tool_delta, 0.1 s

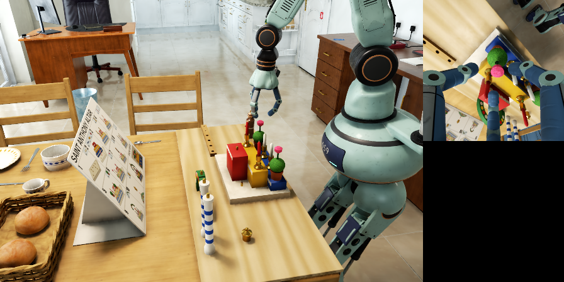R 159 460 1075, -6 100 -2, 41 1 -91, 49, tips 0 -32 146, 28 16 146, -28 16 147. Base. Camera 663, -1 47 88, 100 2 0

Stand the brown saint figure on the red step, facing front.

R510471493500501517499t500500500i500500500m500500500
